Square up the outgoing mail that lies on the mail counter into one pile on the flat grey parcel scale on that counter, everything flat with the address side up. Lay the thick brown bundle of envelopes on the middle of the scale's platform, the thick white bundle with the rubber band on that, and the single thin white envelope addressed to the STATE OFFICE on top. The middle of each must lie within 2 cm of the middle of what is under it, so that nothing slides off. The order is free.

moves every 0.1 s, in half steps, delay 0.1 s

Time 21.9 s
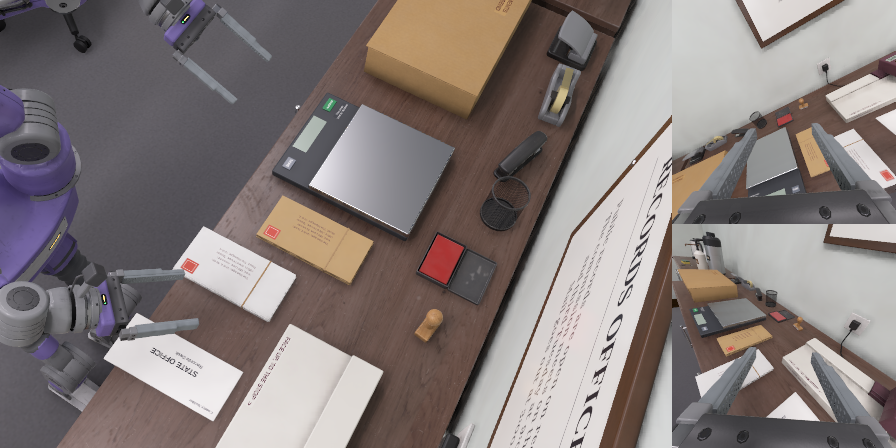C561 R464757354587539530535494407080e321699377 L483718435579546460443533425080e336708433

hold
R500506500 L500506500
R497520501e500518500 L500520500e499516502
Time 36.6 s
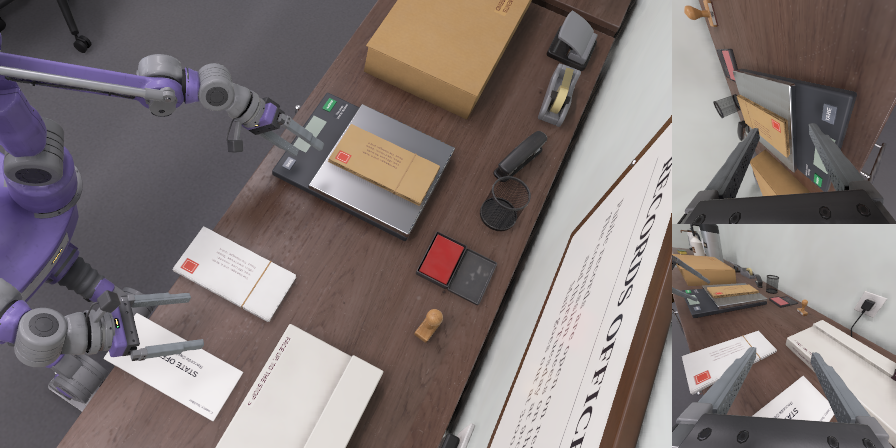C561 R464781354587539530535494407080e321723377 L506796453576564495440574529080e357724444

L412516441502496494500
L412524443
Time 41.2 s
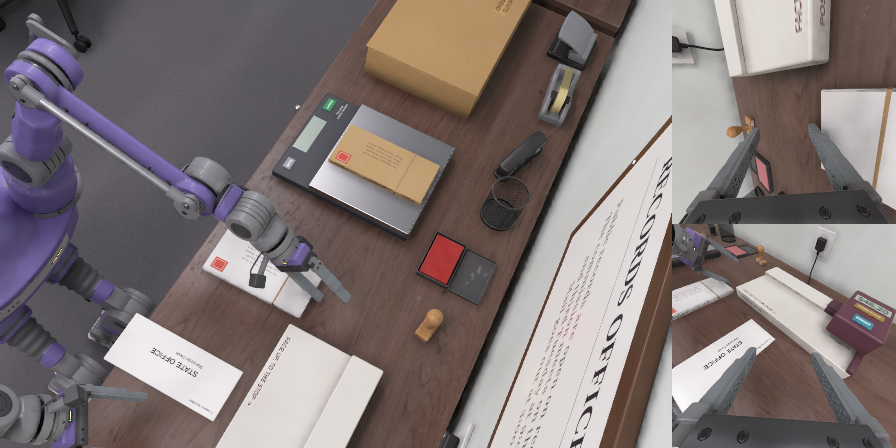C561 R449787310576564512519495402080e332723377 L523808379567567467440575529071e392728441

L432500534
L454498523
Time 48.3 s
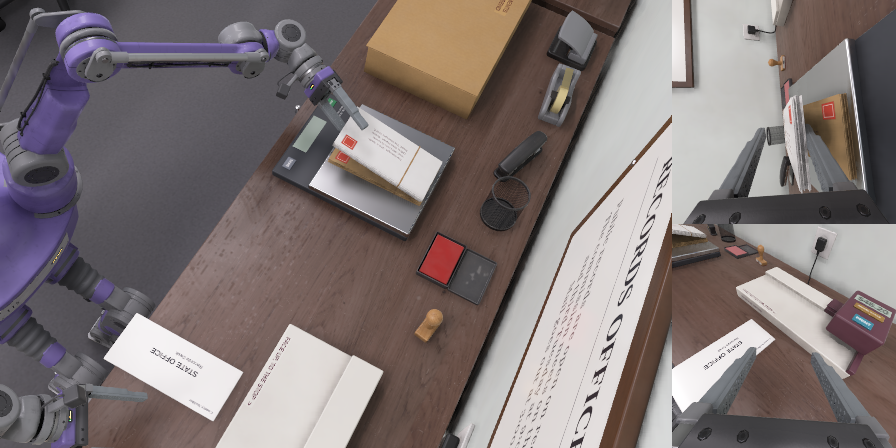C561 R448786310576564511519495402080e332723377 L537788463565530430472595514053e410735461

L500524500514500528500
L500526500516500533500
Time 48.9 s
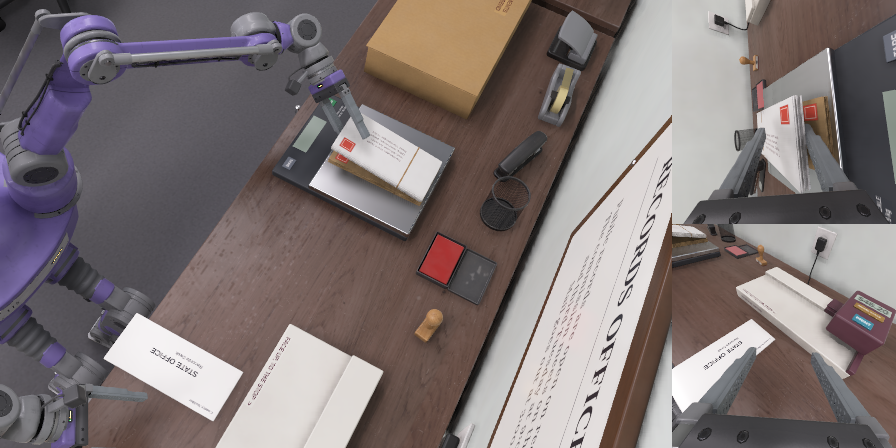C561 R449786310576564511519495402080e332723377 L535795463549560437443577528053e412736460

L456502523
L469498517
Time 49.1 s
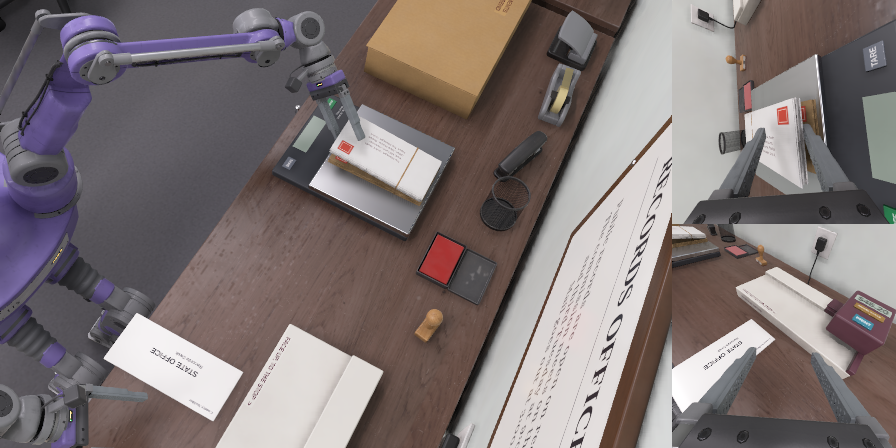C561 R449787310576564511519495402080e332723377 L532796465546564439438573530053e411735460

L489500507
hold
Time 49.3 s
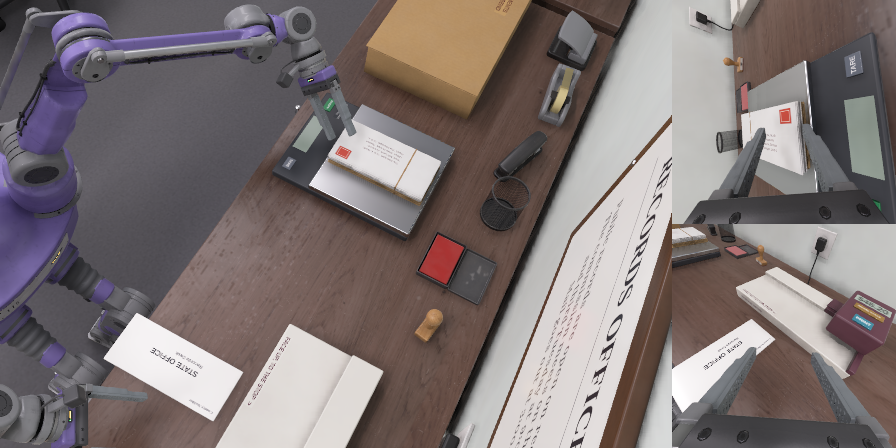C561 R448786310576564511519495402080e332723377 L528796467546565439438573530053e408734460

hold
L481502481501498498500
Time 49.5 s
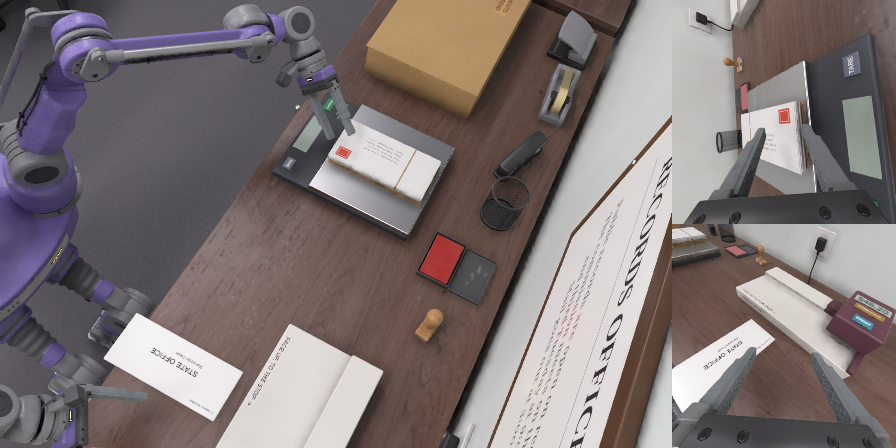C561 R449787310576564511519495402080e332723377 L528796467546565439438573531053e408734460

L460504461503496497500
L445504444504492495500
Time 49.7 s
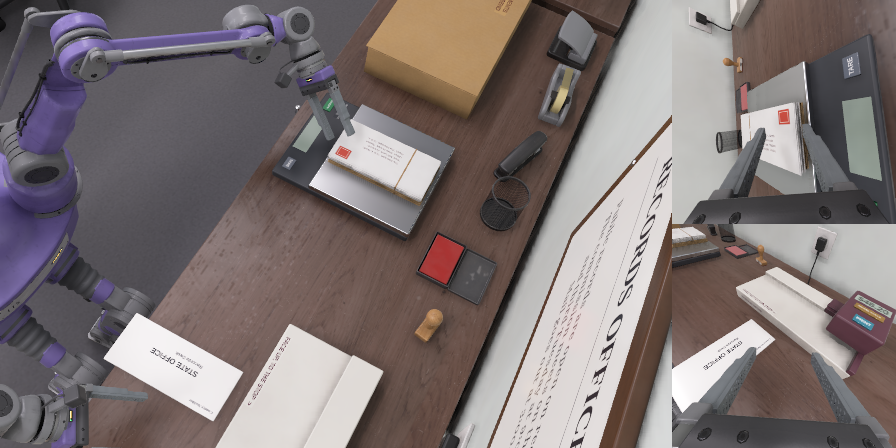C561 R449786310576564511519495402080e332723377 L525797464547564440439573530053e403731457

L438506435504492495483
L431510428502492494500
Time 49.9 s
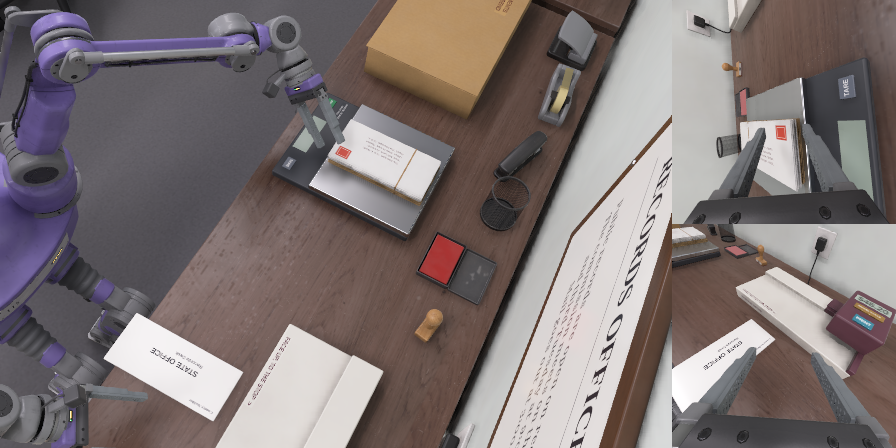C561 R449787310576564511519495402080e332723377 L519797458550564442439574529053e395728452

L428510425502492494500
L427508423504494495500
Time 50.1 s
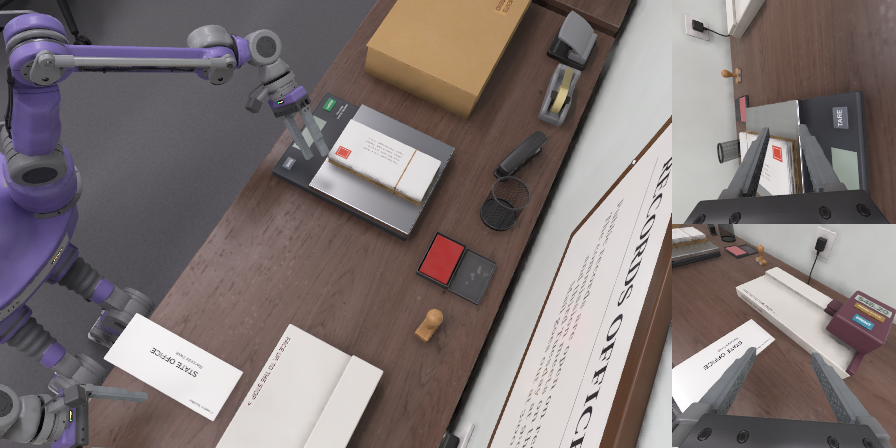C561 R449787310576564511519495402080e332723377 L512798450553564444440575528036e385725447

L425508422504496495500
L424510424502496494500
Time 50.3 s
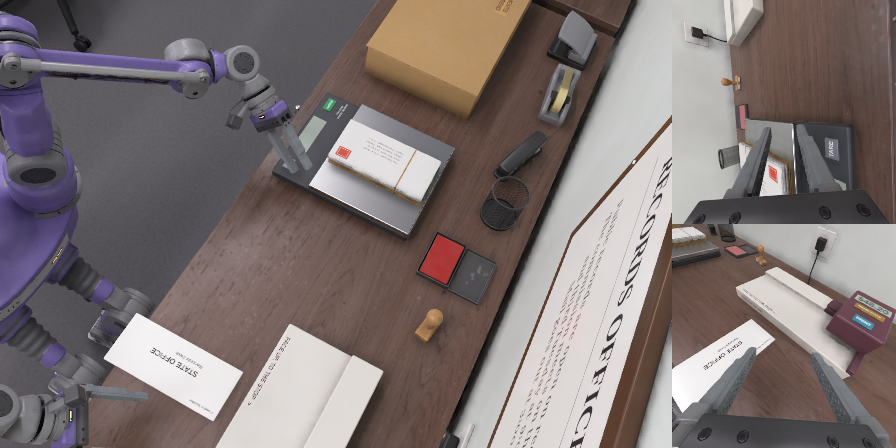C561 R448787310576564511519495402080e332723377 L504799441556564447441576528036e374724444

L424510424501496496500
L425510422501496498500
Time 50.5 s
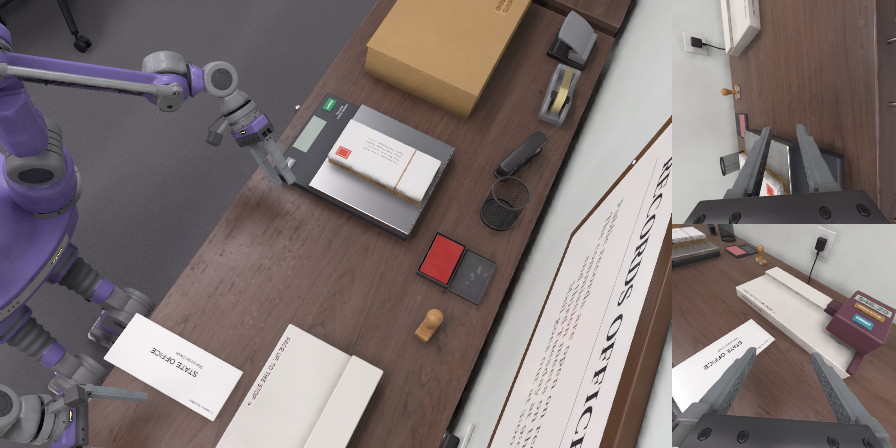C561 R449787310576564511519495402080e332723377 L495800433558563448442577528036e363724443

L424512424501496498500
L424514424501498496500
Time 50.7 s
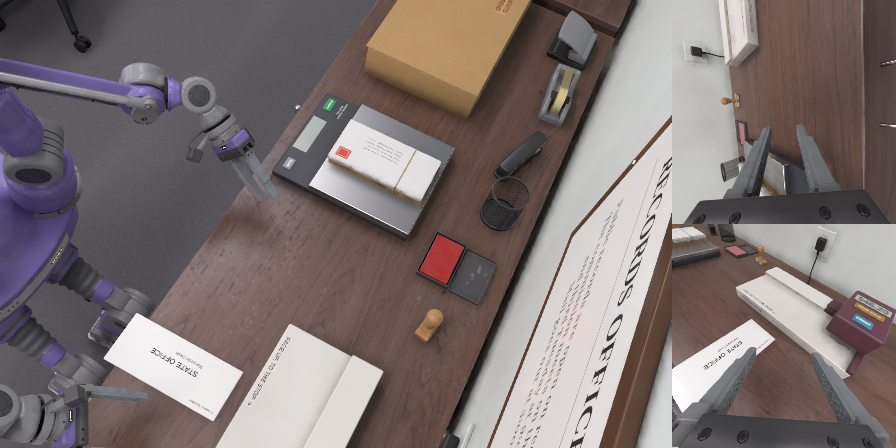C561 R449787310576564511519495402080e332723377 L487802425559563449442577527036e352725444

L422512423
L422512425503500499500
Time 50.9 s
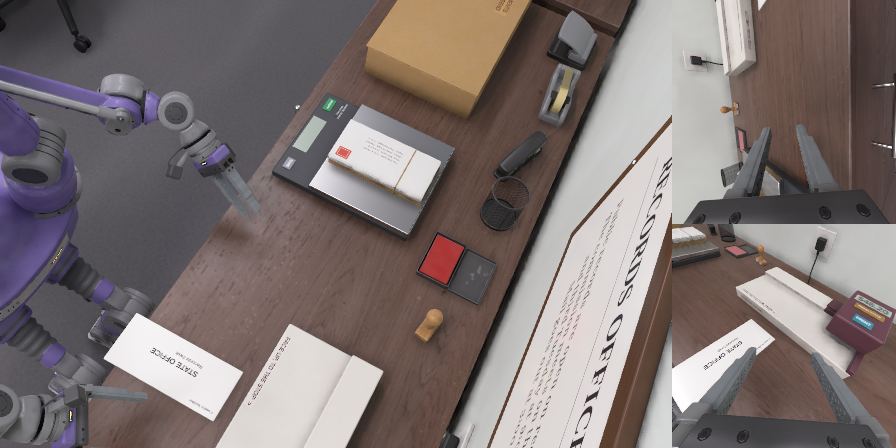C561 R448787310576564511519495402080e332723377 L479803416561562451443577527036e343727449

L421514427
L419512426
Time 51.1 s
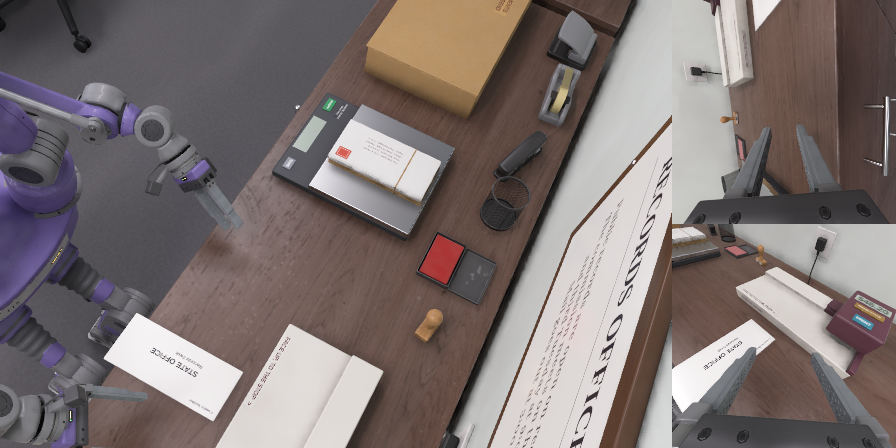C561 R449787310576564511519495402080e332723377 L473804410561562451443577528036e339728453

L419512426498502499500
L419512426496504499500
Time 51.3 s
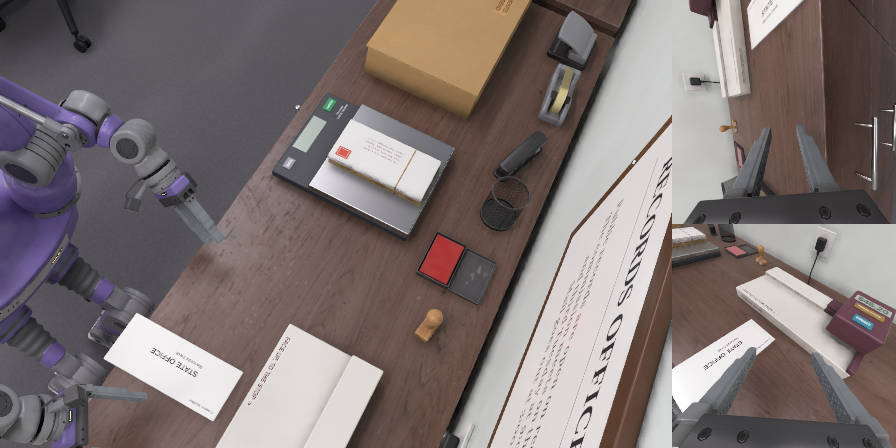C561 R448787310576564511519495402080e332723377 L464806402561563452443577528036e333731463

L419512428496506499500
L416512430498506499500
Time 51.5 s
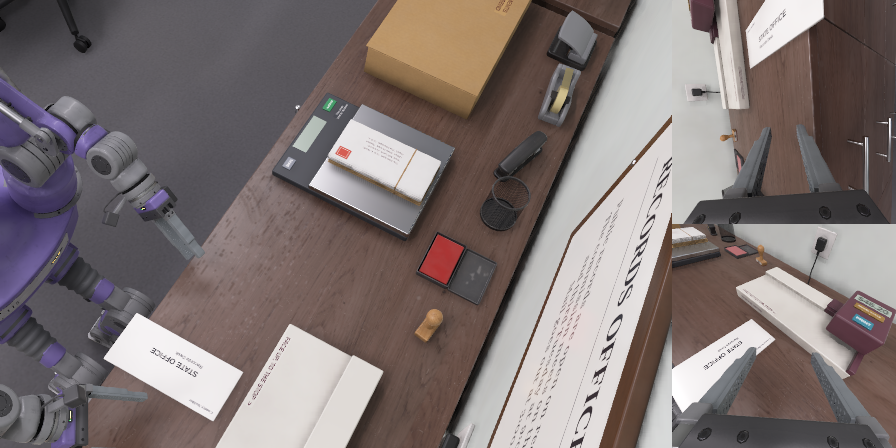C561 R448786310576564512519495402080e332723377 L453807392561561450444578528036e334734480

L418512430498506499500
L422512431496506499500
